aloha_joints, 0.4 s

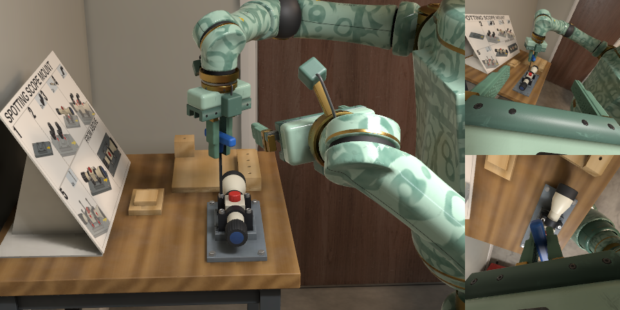R joints 102 21 -88 90 -127 117 82, 504 -73 152, 2 -4 -100, -79 -61 1, 15. L joints 20 63 18 113 -68 90 -67, 397 285 326, 19 -96 -18, -97 -22 10, 110. Torso joints 319. Base. Camera 510 1241 666, -2 -93 -37, -100 3 -1
[0.353, 1.102, 0.316, 1.976, -1.193, 1.568, -1.167, 1.00, 1.779, 0.358, -1.538, 1.562, -2.213, 2.033, 1.439, 0.13, 0.319, 0.000, 0.000, 0.000]

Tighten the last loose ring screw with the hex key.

[0.353, 1.102, 0.316, 1.976, -1.193, 1.568, -1.168, 1.00, 1.705, 0.349, -1.439, 1.545, -2.331, 2.155, 2.210, 0.00, 0.319, 0.000, 0.000, 0.000]
